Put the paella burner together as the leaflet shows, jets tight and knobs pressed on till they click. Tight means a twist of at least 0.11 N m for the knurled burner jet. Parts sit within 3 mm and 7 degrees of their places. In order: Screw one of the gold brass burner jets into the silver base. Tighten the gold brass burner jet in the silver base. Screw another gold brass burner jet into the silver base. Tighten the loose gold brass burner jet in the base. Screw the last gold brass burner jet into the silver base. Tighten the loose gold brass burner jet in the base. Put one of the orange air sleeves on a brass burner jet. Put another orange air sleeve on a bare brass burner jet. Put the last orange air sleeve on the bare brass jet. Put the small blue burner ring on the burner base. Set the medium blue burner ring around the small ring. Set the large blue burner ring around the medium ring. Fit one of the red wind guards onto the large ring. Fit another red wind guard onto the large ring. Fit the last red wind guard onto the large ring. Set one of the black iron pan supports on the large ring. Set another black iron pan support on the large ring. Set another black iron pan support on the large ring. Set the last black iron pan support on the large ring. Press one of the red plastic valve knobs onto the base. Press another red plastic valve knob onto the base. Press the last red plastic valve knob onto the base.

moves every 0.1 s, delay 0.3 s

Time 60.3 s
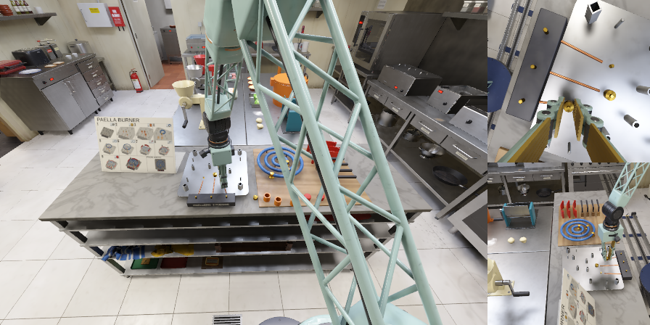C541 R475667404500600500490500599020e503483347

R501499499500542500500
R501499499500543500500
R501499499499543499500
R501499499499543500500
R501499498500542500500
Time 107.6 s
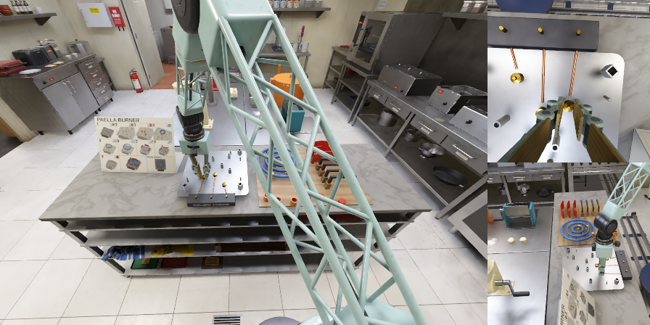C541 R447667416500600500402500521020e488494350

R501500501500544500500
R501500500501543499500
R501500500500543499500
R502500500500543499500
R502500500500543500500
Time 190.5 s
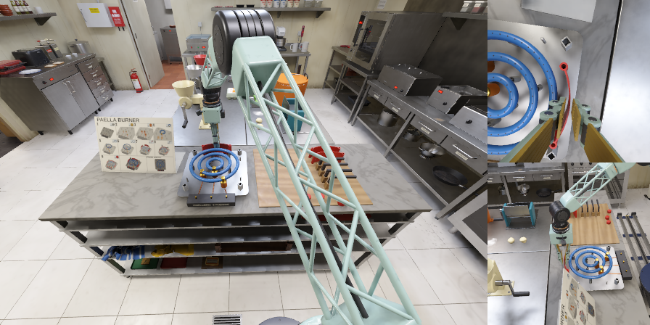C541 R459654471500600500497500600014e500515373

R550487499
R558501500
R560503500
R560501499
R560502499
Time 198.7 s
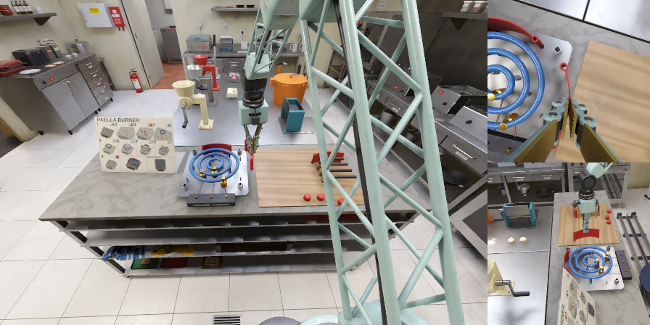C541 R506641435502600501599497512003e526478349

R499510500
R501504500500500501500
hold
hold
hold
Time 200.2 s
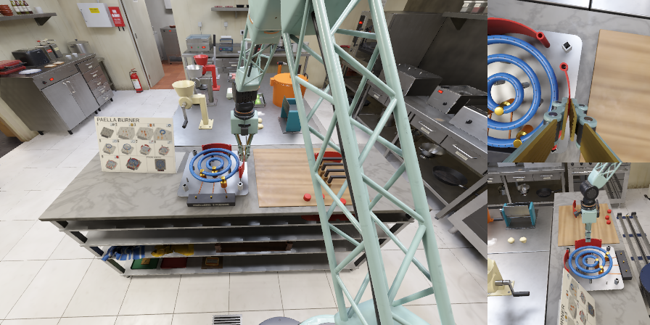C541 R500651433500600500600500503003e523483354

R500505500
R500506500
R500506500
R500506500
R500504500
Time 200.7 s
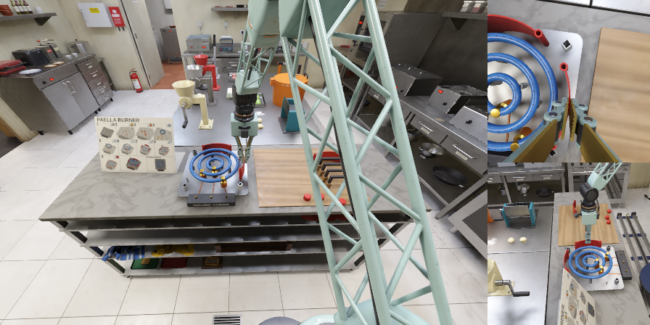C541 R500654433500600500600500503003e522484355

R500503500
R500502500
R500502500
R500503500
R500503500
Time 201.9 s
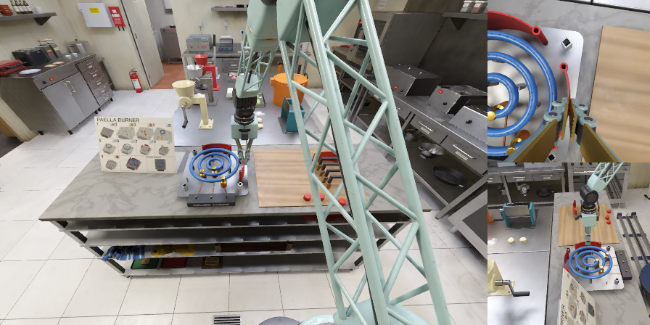C541 R500657433500600500600500503003e522485357

R500500500500500500510
R500500500501500500508
hold
R500500500500500500500
R500495501
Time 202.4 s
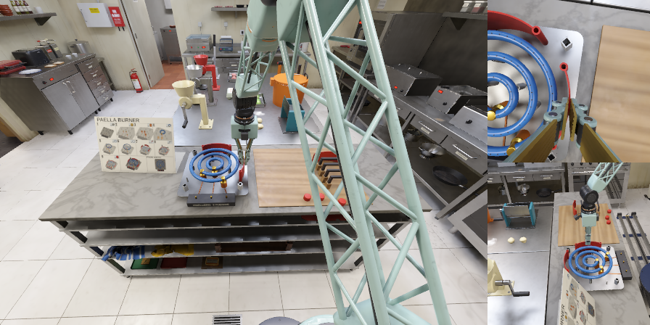C541 R500657433500600500600500503012e522485356

R500483501
R503470500500501500500
R509462501500502500500
R520467504500506500506
R534480506499513500500
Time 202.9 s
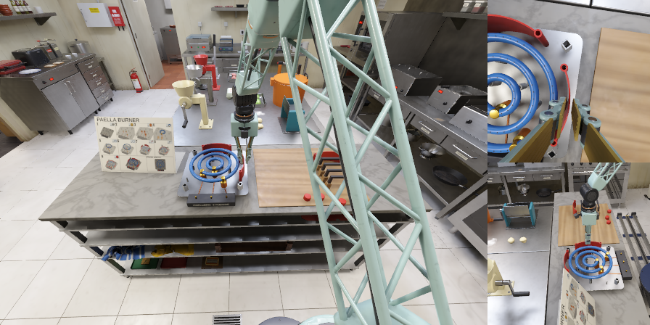C541 R500651434500600501600500503014e523482353

R546494509499518500500
R552502510499520500500
R553502510500520500500
R553502511500520500500
R554502511500520499500
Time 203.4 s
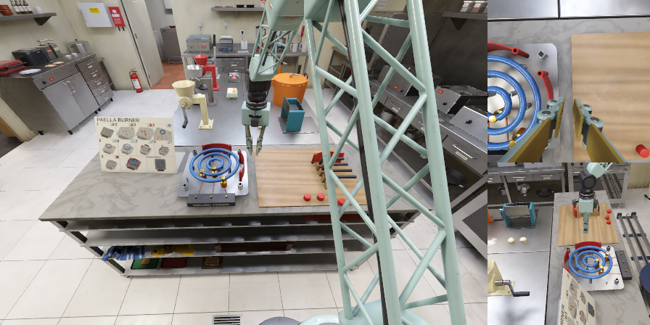C541 R518641437500600500598501480020e534478351

R554502511500520499500
R553502510500520499500
R553502510500520498500
R553502510500520498500
R553501510501519498500
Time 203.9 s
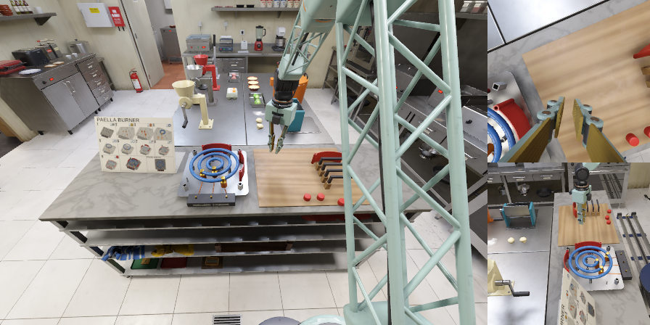C541 R545642443498600500585501447020e550479354

R554502510501519499500
R553503510500520499500
R553502511500520499500
R552501510500519498500
R553501511501520498500
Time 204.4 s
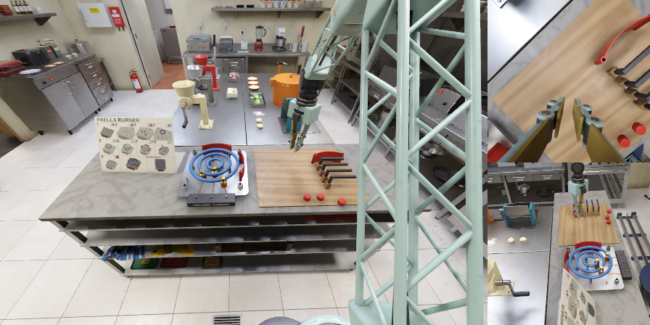C541 R573643448498600500561501420020e565483358

R553503511501520498500
R553502510501520499500
R553502510501519499500
R551505510500519499500
R545510509500517498500
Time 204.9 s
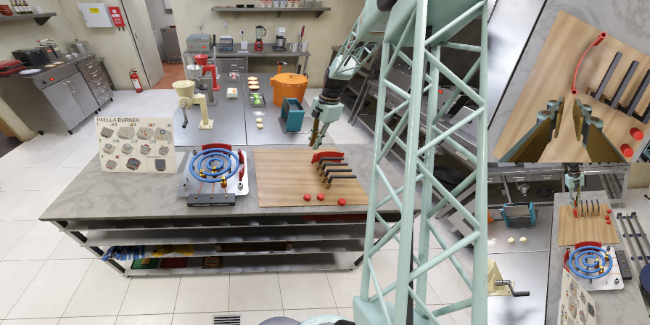C541 R600644454499600500529500404020e580489361

R534515507501513498500
R518518504501507498500
R507515501
R500509501
hold
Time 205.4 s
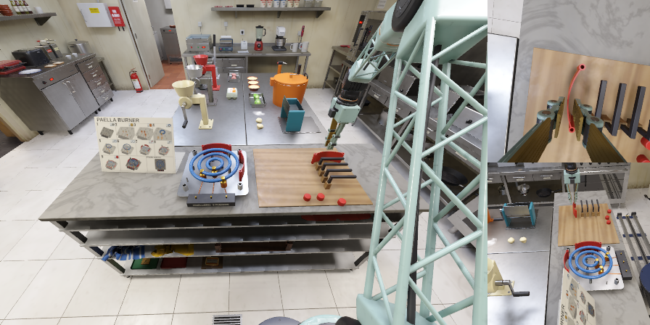C541 R620649458499600500503500400020e591497366

hold
hold
R500506500
R500512500500499500500
R500518501
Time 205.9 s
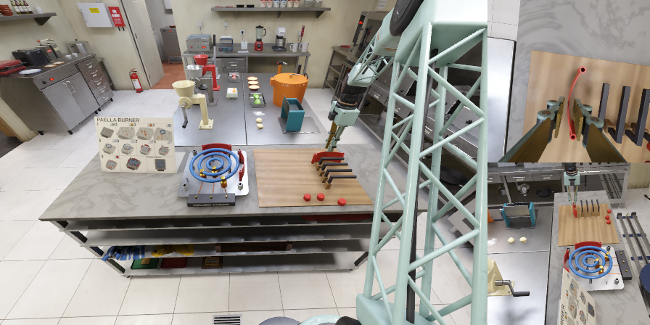C541 R620652458500600500503500400020e591498366

R500517500
R500514500
R500511500
hold
hold
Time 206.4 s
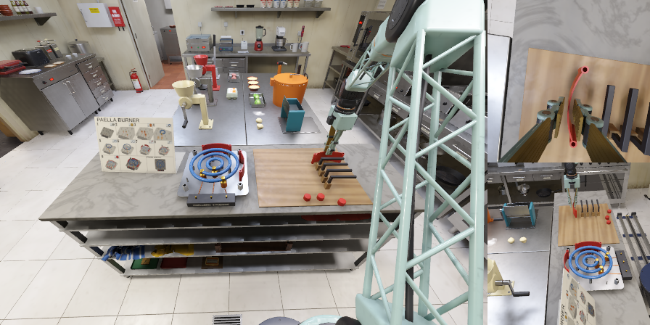C541 R620659458500600500504500400020e592502369

hold
R500500500500500500480
hold
hold
hold
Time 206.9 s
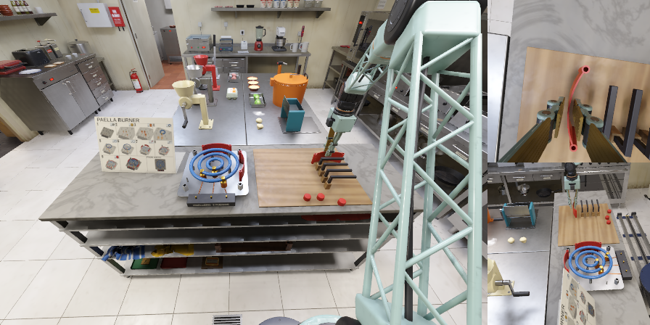C541 R620660458500600500504500400020e592502369

hold
hold
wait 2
R500487500
R500473500
R500455499
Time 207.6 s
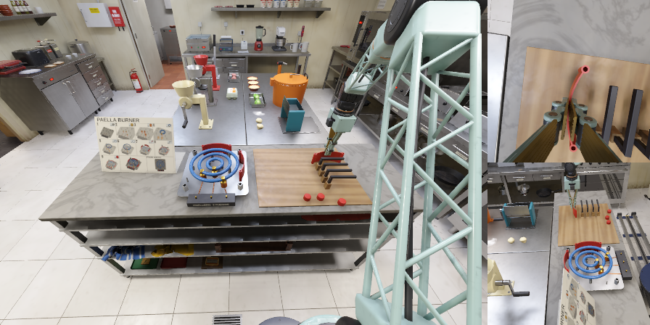C541 R620660458500600500504500400003e592502369

R499447500
R494443499499499500500
R485447498499497500500
R468466496499493500500
R452485494499489500500
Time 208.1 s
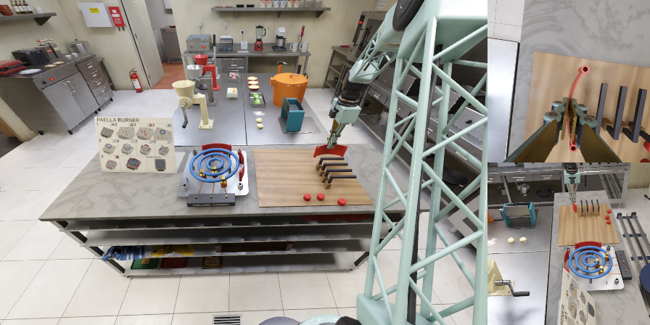C541 R620642458500600501504501400003e589492361

R442498493499487500500
R441499492499487500500
R442499492499487501500
R442500493499487501500
R442499492499486501500
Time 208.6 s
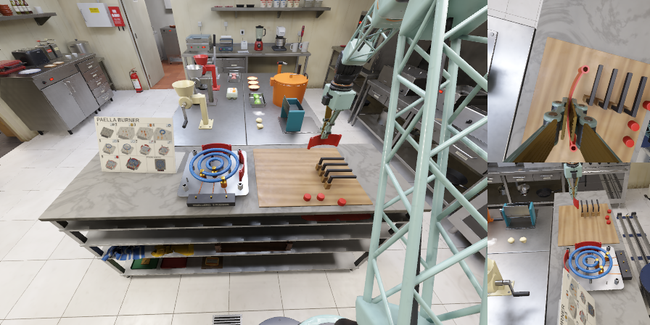C541 R599630455501600501520501402003e575482355

R442500492499486502500
R442500492499487502500
R441499492499487502500
R441499492499487501500
R442500492499487501500
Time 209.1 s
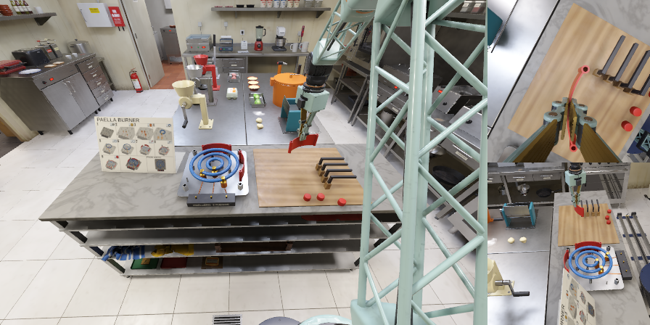C541 R569630451501600501543500410003e559478353

R442501492500487502500
R442500493500487502500
R442499492500487502500
R442499493499487501500
R442500492499487501500
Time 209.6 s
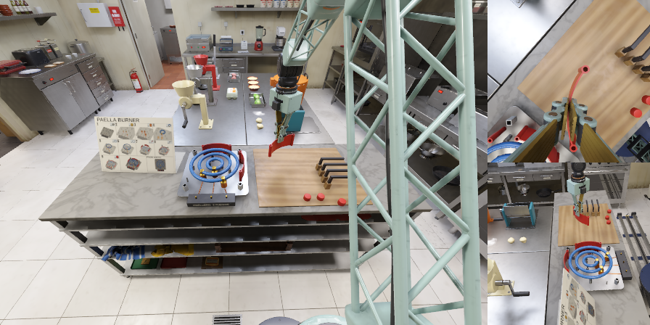C541 R539630446501600501563500422003e544476350

R442499492499487501500
R442500492500487502500
R442499493500487502500
R442500493500487502500
R441500493499487501500
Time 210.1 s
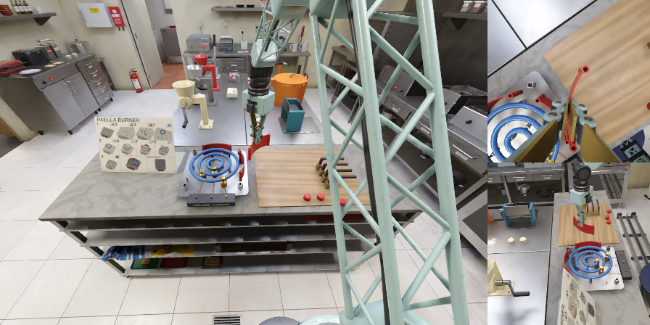C541 R510630442502600500579499439003e528476348

R442501492500487501500
R442500492500487501500
R442500492500487502500
R442499492500487502500
R442500492500487502500
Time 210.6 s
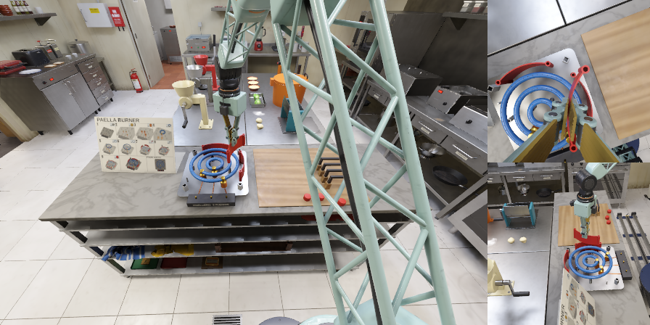C541 R480630438501600500591499459003e512479346

R442500492500487501500
R442500493500487501500
R441500493500487501500
R443501492500487502500
R445503493500487502500
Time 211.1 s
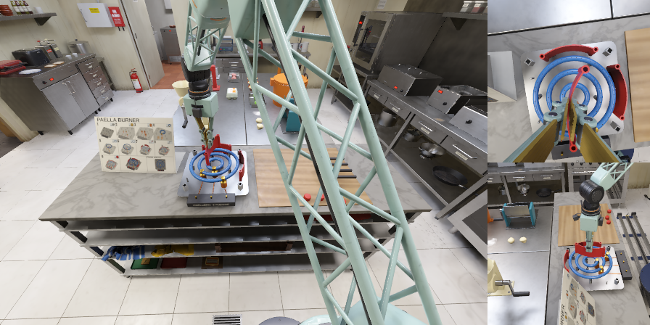C541 R450630434501600500598499481003e496485345

R457513494500490502500
R470524497500493502500
R486533498
R496535500
R501530500
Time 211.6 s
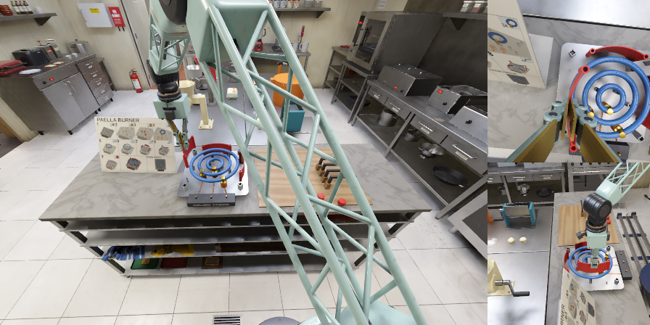C541 R424633430501600500600499502003e482494346

R501522500
R501510500
hold
hold
hold
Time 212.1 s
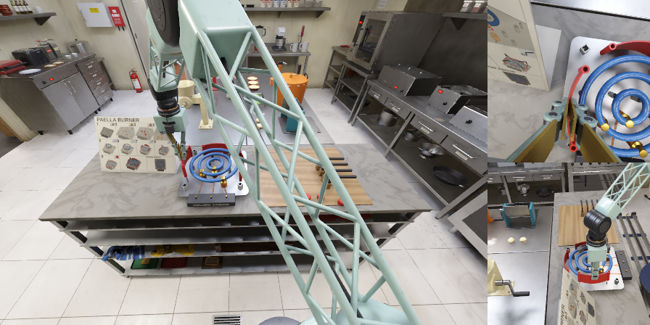C541 R421648430499600500600501504003e479499349

R500501501
R500502502500500499500
R501503503
R501504502
R500505501
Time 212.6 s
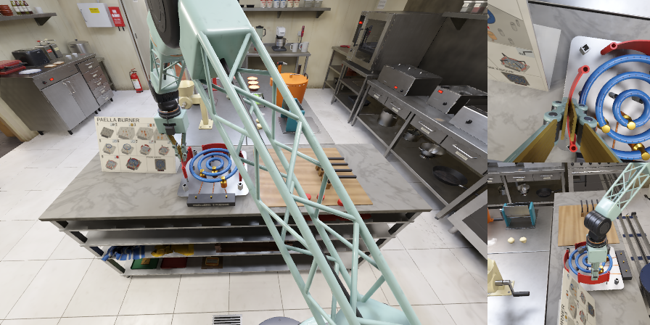C541 R421648430500600500600500504003e479499349

R500506500
R500506500
R500505500
R500505500
R500505500
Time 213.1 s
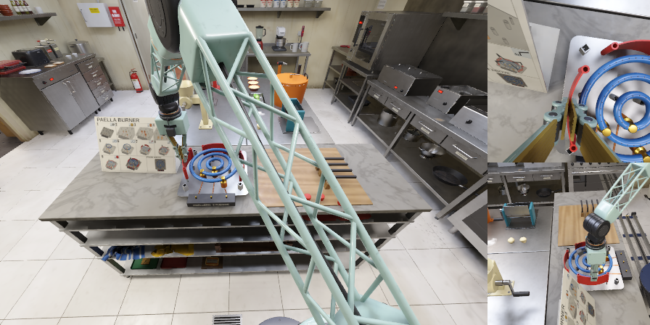C541 R422651430500600500600500504003e479501351

R500505500
R500505500
R500506500
R500506499
R500506499
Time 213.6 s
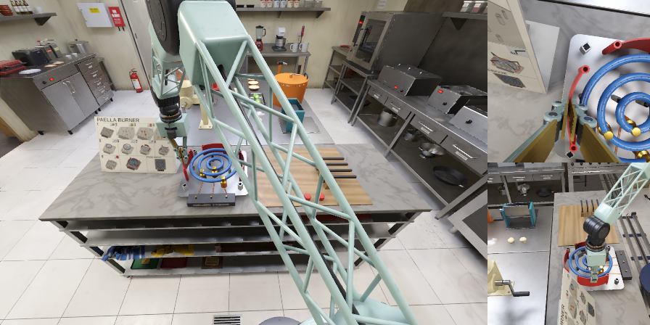C541 R422654431500600500600500504003e478502351

R500505500
R500504500
R500503500
R500502500
R500504500
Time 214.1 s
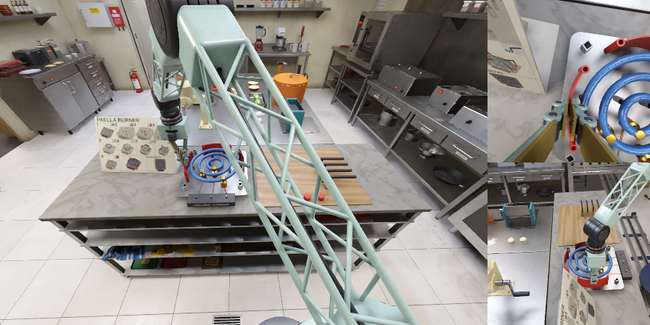C541 R422657430500600500600500504003e477504352

R500500500
hold
hold
hold
hold
hold
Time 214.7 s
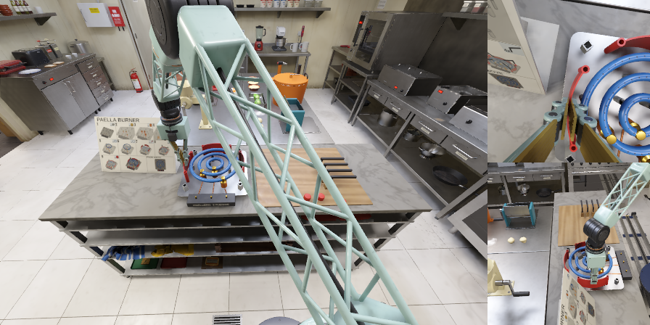C541 R422657430500600500600500504003e477504352

R500500500500500500510
R500500500500500500508
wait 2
R500499500
R500488500
R501475500
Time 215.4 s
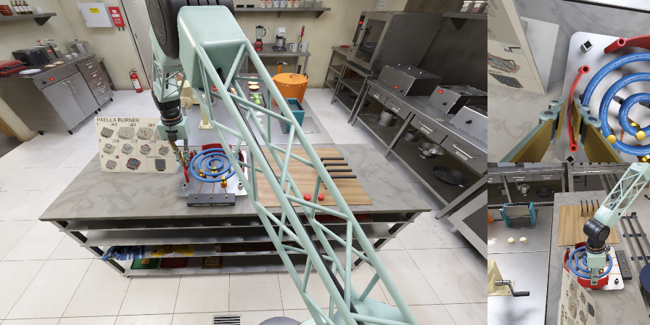C541 R422657430500600500600500504014e477504352

R510463500500498500500
R522460501500495500514
R540471502500491500500
R552487502500487500500
R559499503499486499500
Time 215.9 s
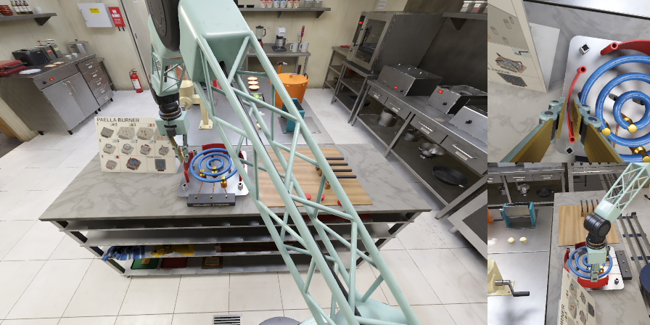C541 R424646430500600500600500506014e482496348

R560500502499486499500
R560499503499486499500
R560500502499486499500
R560500503500486498500
R560499501500486498500
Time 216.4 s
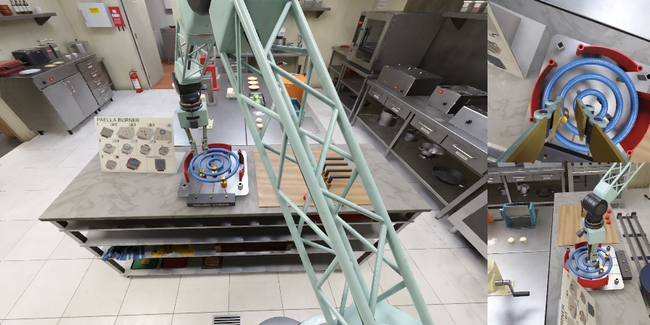C541 R451641432499600501596501528028e499485348

R560499502500486499500
R560500503499486499500
R560500503500486498500
R559500502500485498500
R560499502500485498500
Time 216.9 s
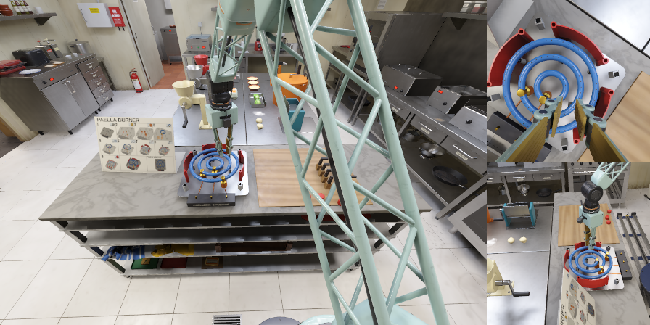C541 R482640433498600501586501551028e517479348

R560500503500486498500
R559500503500487498500
R560499502500486498500
R560499502500486499500
R560500502500486499500
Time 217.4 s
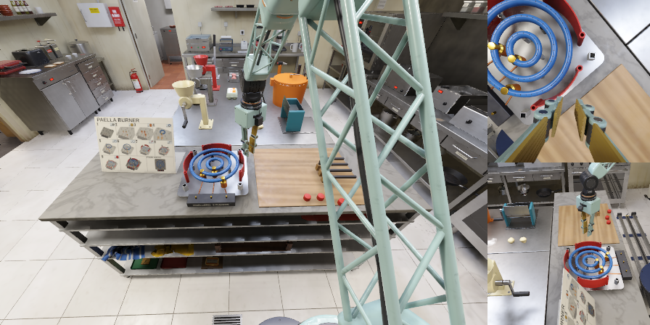C541 R512640435498600501569501572028e533476348

R560500502500486498500
R559500502500486498500
R559500502500486498500
R559500502500486498500
R559500503500486498500
